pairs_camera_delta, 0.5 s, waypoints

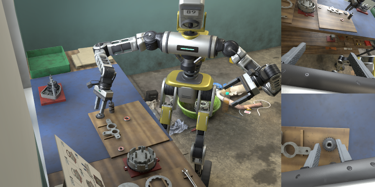R -218 83 1671, -25 91 32, -63 -40 67, 40. L 416 8 1473, -81 49 32, -11 -66 75, 110. Base. Camera 1864, -2 -85 -53

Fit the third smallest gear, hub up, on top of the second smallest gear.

R: position x=-1 y=+20 z=+13 rotation rx=+0.0 ry=+0.3 rz=+0.0 | base forward=+0 left=+0 turn_left=+0.0
